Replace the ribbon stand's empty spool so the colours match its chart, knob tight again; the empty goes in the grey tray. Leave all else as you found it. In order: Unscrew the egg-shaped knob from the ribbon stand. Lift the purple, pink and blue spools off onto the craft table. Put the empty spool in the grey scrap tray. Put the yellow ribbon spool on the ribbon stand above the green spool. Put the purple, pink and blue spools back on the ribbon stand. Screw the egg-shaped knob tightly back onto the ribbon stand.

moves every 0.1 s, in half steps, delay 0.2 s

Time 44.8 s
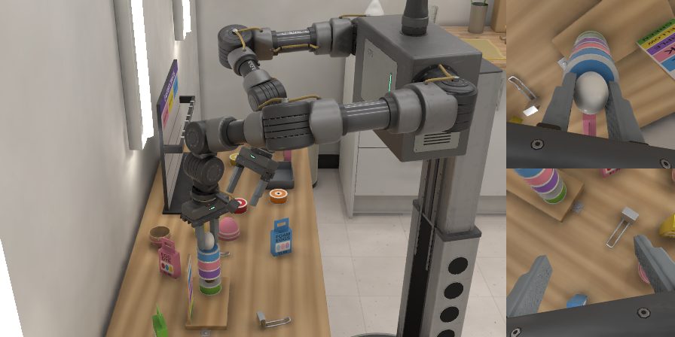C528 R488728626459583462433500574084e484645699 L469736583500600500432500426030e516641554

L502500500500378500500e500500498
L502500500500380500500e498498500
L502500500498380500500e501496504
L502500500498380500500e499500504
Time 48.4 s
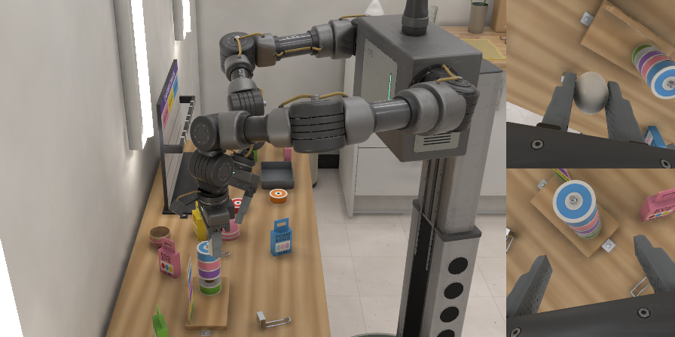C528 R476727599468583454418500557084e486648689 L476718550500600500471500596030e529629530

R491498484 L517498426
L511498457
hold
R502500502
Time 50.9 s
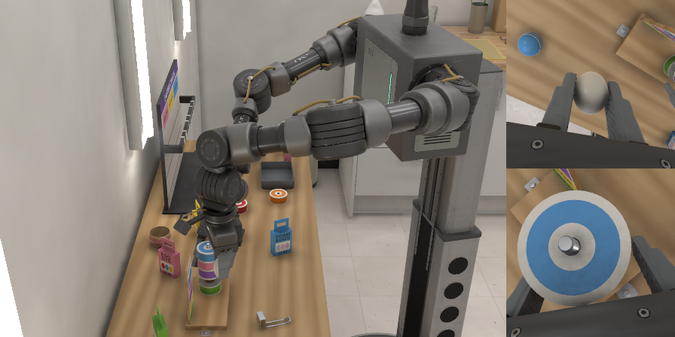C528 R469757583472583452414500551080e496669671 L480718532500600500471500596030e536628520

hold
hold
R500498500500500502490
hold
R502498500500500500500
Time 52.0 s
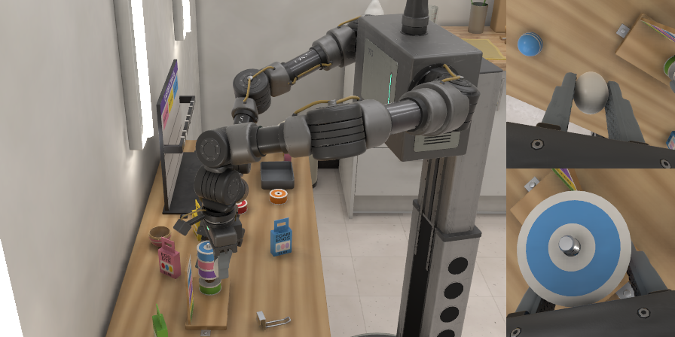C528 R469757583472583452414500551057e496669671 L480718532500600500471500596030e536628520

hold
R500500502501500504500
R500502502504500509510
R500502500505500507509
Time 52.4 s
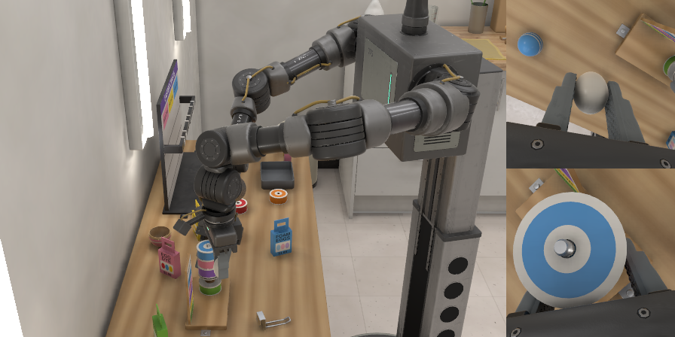C528 R469756583475583450414505550057e495669672 L480718532500600500471500596030e536628520

R500500500
hold
R500496500
R497480495
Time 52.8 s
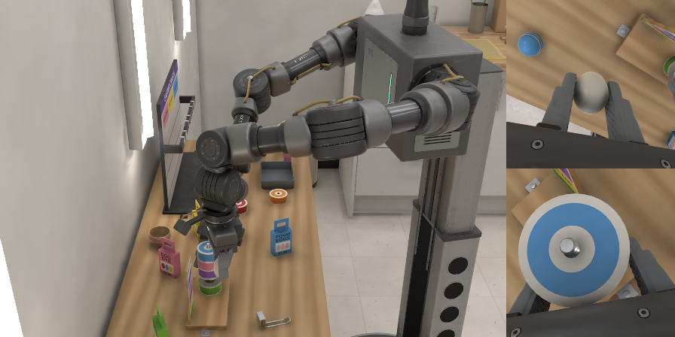C528 R468756583472583452414500551066e496669671 L480718532500600500471500596030e536628520

R496464491
R496468491
hold
hold
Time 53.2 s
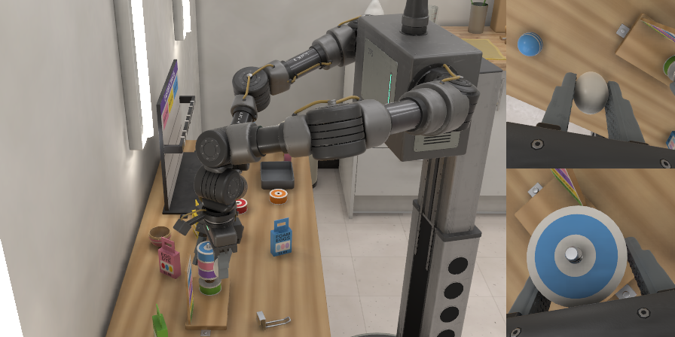C528 R468753582472583452414500551066e495666671 L480718532500600500471500596030e536628520

hold
R500500502500500500484
hold
hold
hold
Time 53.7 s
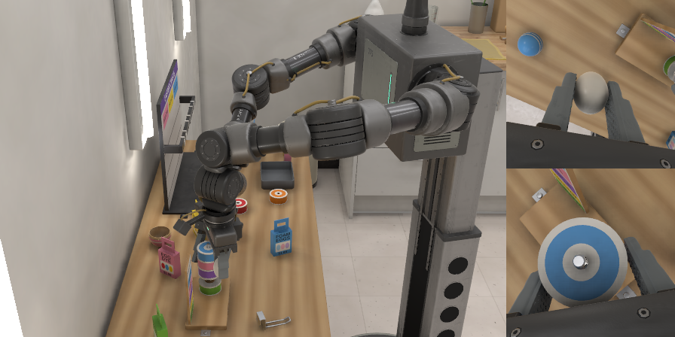C528 R468751581472583452414500551066e495665670 L480718532500600500471500596030e536628520

hold
hold
R500486500
R500462500500500500490
R498438500
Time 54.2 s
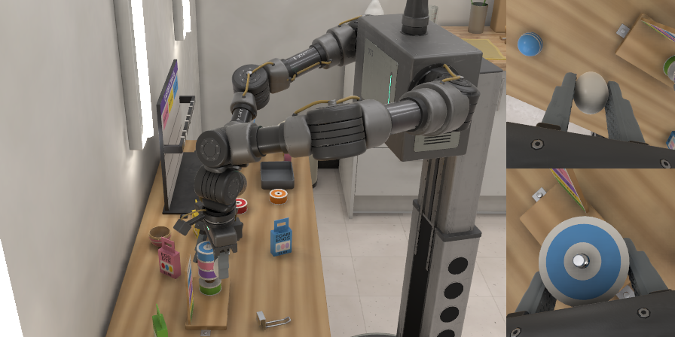C528 R468751582472583452414500551058e495665671 L480718532500600500471500596030e536628520

R502426500
R502424500
R500424500
R500428500
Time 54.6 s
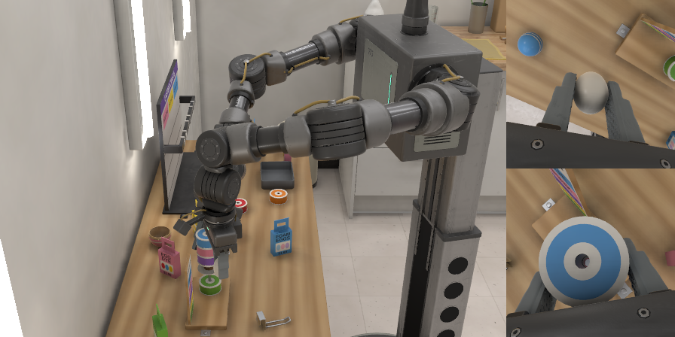C528 R468739581472583452414500551058e493658672 L480718532500600500471500596030e536628520

R500434500
R502452500
R500474500
hold
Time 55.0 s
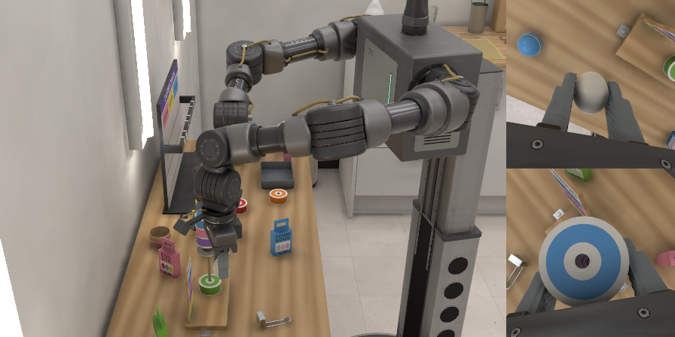C528 R468725581472583452414500551058e491649674 L480718532500600500471500596030e536628520

hold
hold
hold
hold
R502520500
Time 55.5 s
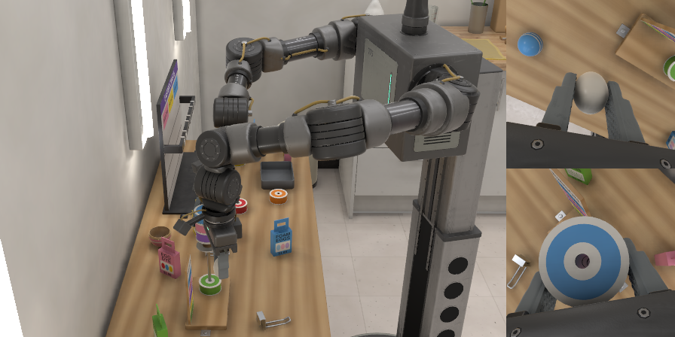C528 R467724581472583452414500551058e490647674 L480718532500600500471500596030e536628520

R502542500
R502556500
R500556500500500502500
R500556500
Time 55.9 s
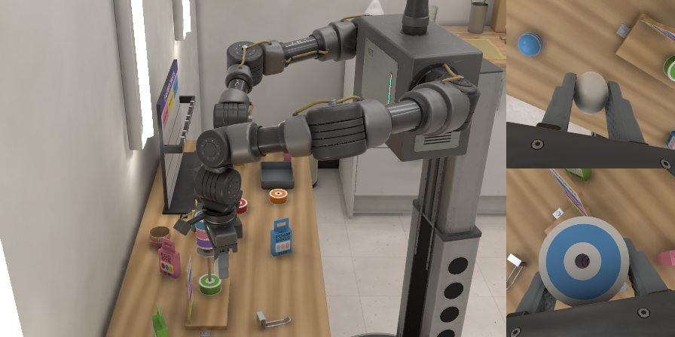C528 R468729581472583452414500551058e491650674 L480718532500600500471500596030e536628520

R502556500
R502556500
R502556502
R500554502
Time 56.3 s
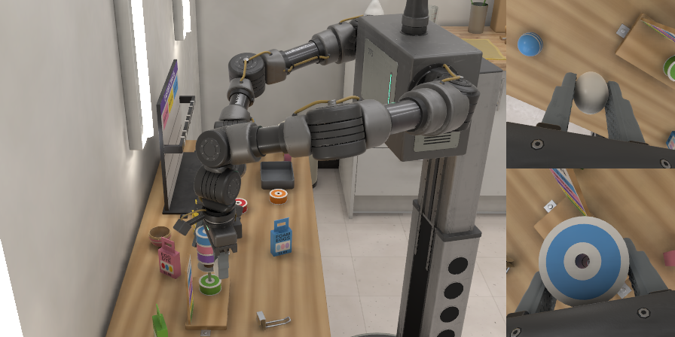C528 R468739581472583452414500551058e492657672 L480718532500600500471500596030e536628520

R500550500500500500519
R502532500
hold
hold
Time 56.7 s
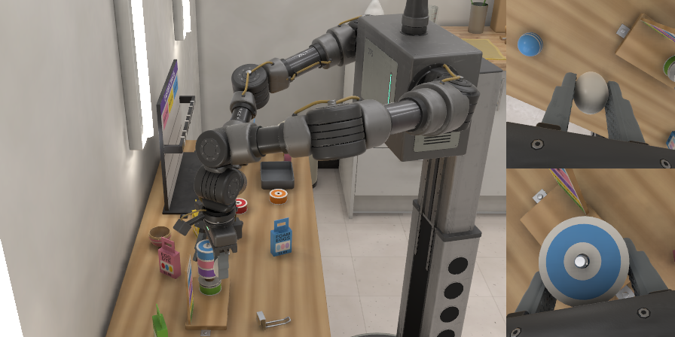C528 R468751581472583452414500550060e495665671 L480718532500600500471500596030e536628520

hold
hold
R501520506500500500507
R504536511500500500474
R506532509
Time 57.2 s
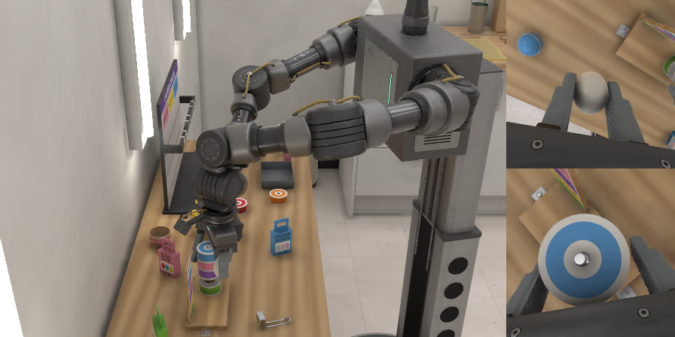C528 R468752582471583452414500551077e495666671 L480718532500600500471500596030e536628520

hold
hold
hold
hold
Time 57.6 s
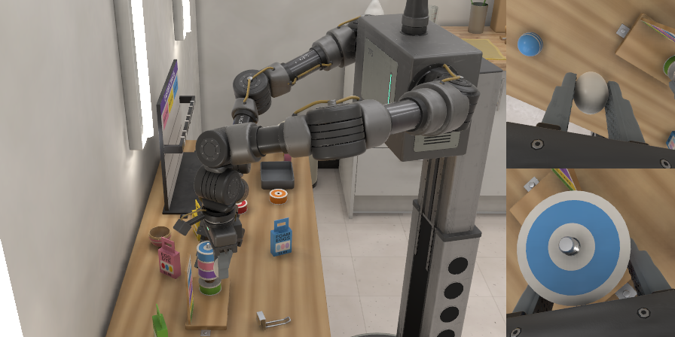C528 R468757583471583452414500550058e496669671 L480718532500600500471500596030e536628520

hold
R500500500500500500490
hold
hold
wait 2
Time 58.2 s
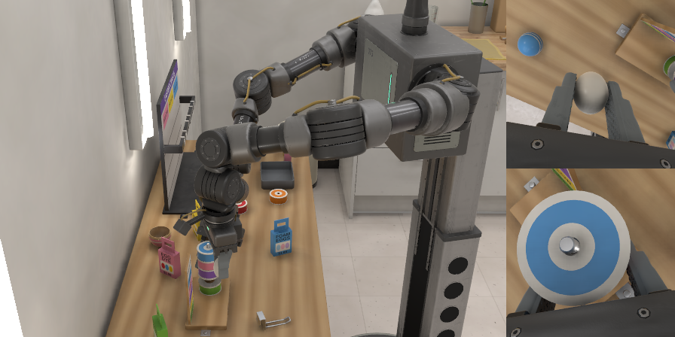C528 R468757583471583452414500551057e496669671 L480718532500600500471500596030e536628520

R500498502503500507500
R498496502508500512500
R498494502508500512500
R498496502503500505500
R500498500497500495500
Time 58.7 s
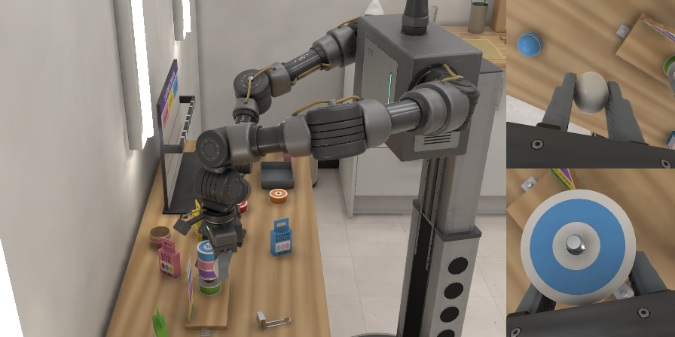C528 R468756583468583454414494550057e496669670 L480718532500600500471500596030e536628520

R502502500492500488510
R502502500492500490509
hold
hold
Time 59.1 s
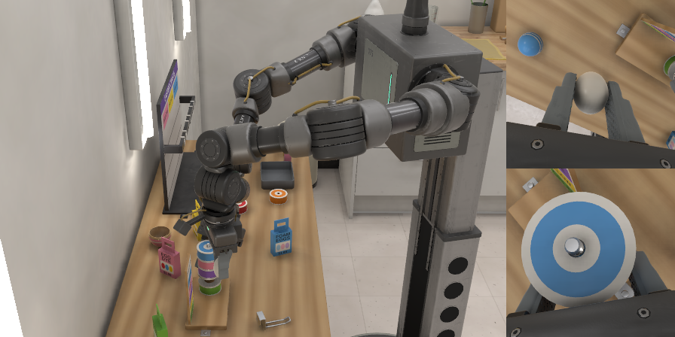C528 R468756583471583452414499551064e496669671 L480718532500600500471500596030e536628520

R500498498
R497480493
R494464491
R495468493
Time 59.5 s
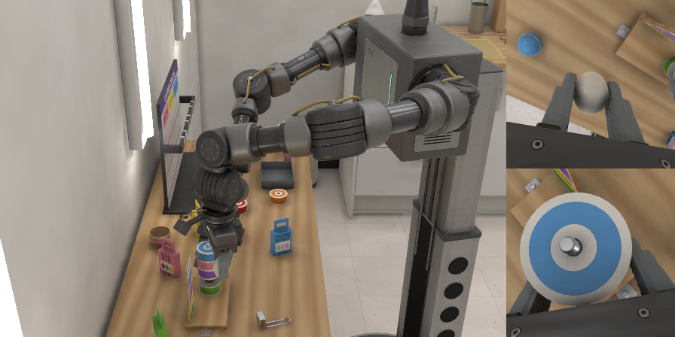C528 R468756583471583451414500550066e496669672 L480718532500600500471500596030e536628520

R498486498
hold
hold
R500500500500500498484
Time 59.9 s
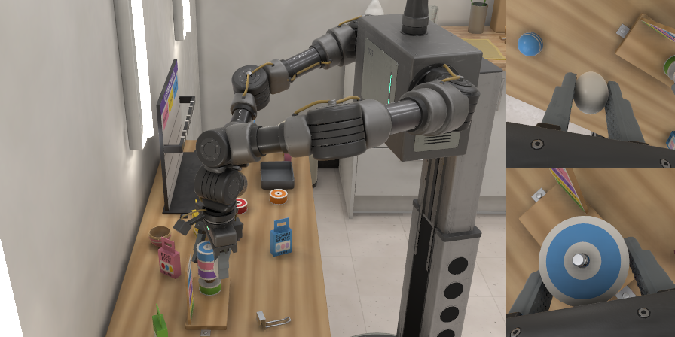C528 R468751581471583451414500550066e495666671 L480718532500600500471500596030e536628520

hold
hold
hold
hold
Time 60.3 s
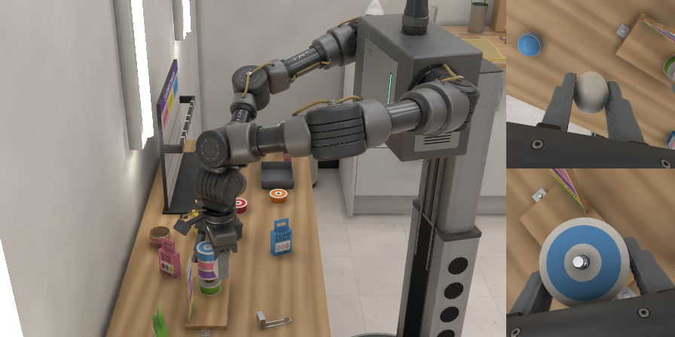C528 R468751581472583452414500550058e495666671 L480718532500600500471500596030e536628520

hold
R500488500e496486497
R500470500500500502490
R500456500
R502458502
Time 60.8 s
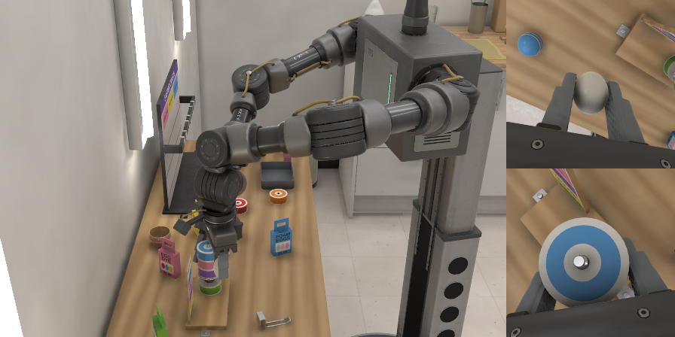C528 R468750581472583451414500550058e495665671 L480718532500600500471500596030e536628520

R500466500
R500482500
hold
hold
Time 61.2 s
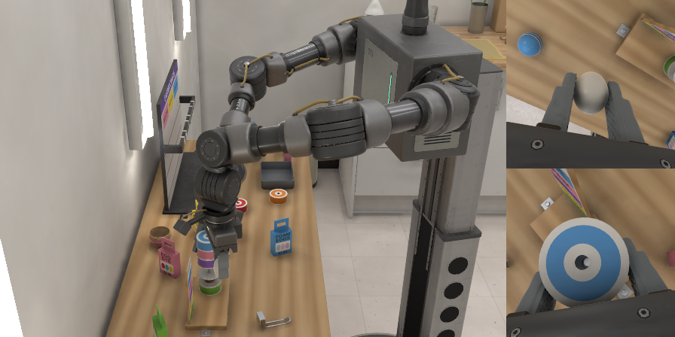C528 R468742581471583451414500550058e493660672 L480718532500600500471500596030e536628520

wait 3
R500470502
R500440502
R500418500
R504418501
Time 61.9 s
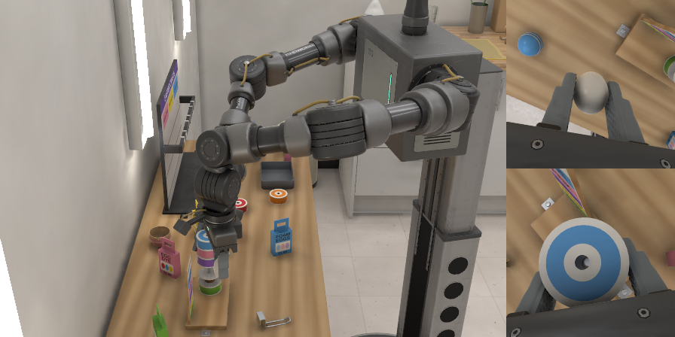C528 R468741581471583451414500550058e493658672 L480718532500600500471500596030e536628520

R520428500
R541448500
R568484497500494498500
R588514497502486498500
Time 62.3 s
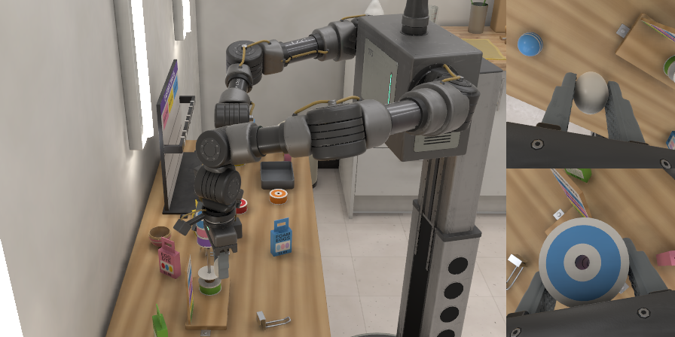C528 R469725582471582451414500551058e490648674 L480718532500600500471500596030e536628520

R600538498500478500500
R602550498500474500500
R596564499500476500500e508540491
R586576497500478498500
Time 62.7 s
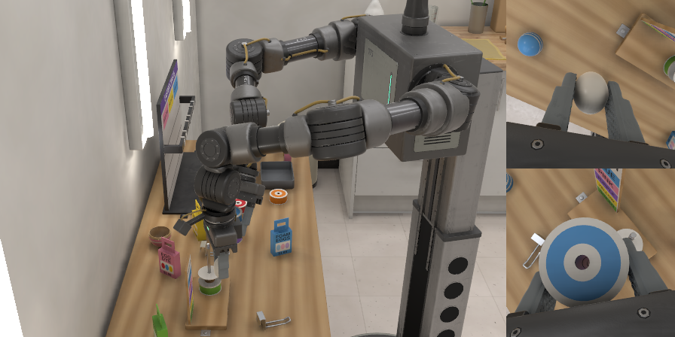C528 R484726581475583450410500543058e490648674 L480718532500600500471500596030e536628520

R562592498500484498500
R537602499500490500500
R516608501
R504602501
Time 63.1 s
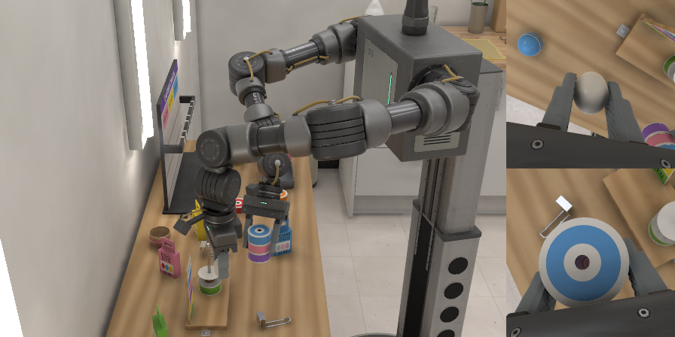C528 R501741581484583447404500530058e493658672 L480718532500600500471500596030e536628520

R500584502
R500562502
R500544502
R500528500
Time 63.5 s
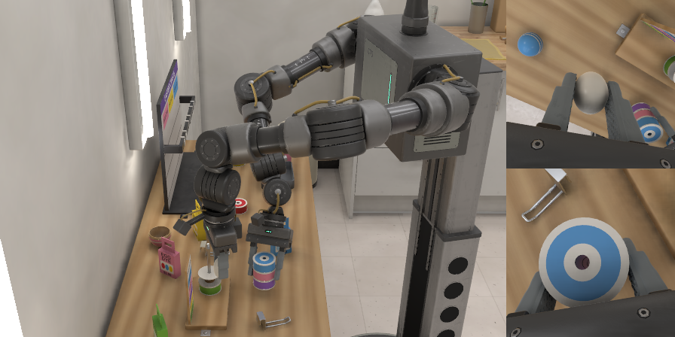C528 R503761581484583447404500528058e497673671 L480718532500600500471500596030e536628520

R502518500
R500510500500500500519
R500506500
hold
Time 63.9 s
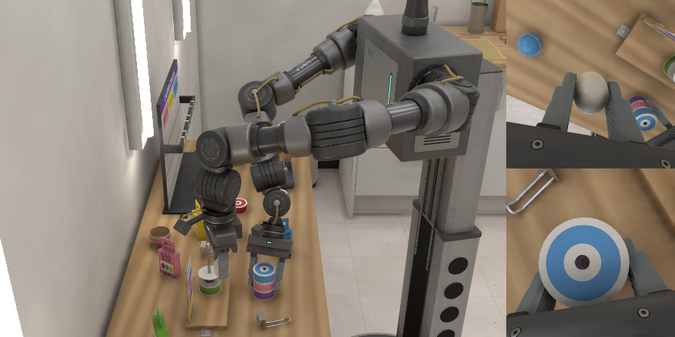C528 R503768581484583446404500528058e500677671 L480718532500600500471500596030e536628520

hold
hold
hold
R502470509
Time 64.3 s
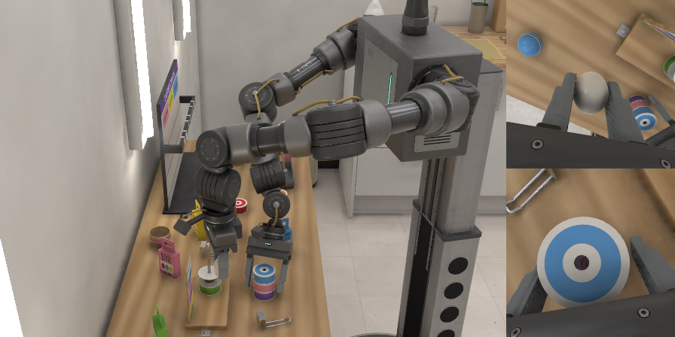C528 R503769581484583446404500528077e500678670 L480718532500600500471500596030e536628520

R505440515
R504414519e468440518
R502410521500500500507e467432520
R480412520500506500500
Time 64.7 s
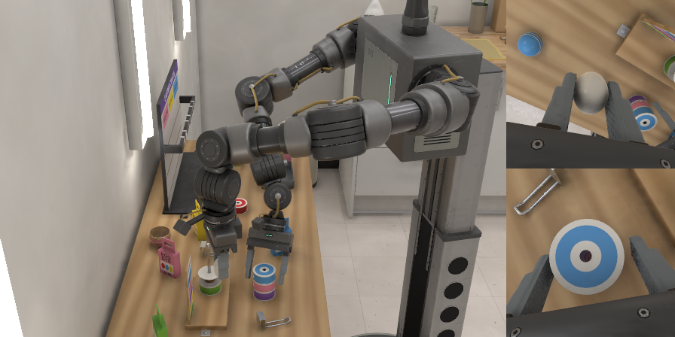C528 R504761582484583446404500528077e497674672 L480718532500600500471500596030e536628520

R453420521500512498500
R429434520500516498500
R414444520500520500500
R409452518500522500500
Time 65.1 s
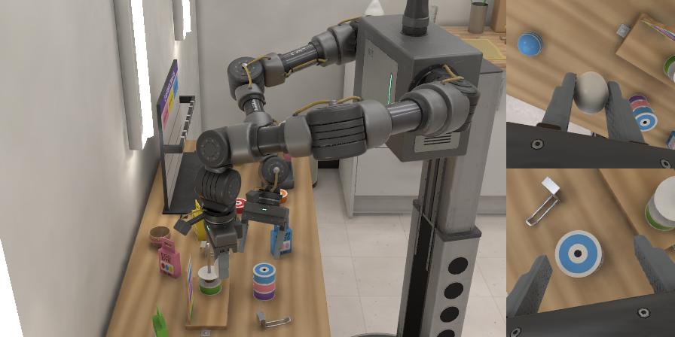C528 R498744587482583447406500533084e492662677 L480718532500600500471500596030e536628520

R409452516500522500500
R418456514500518500500
R434466513500514500500
R462480507500510500500
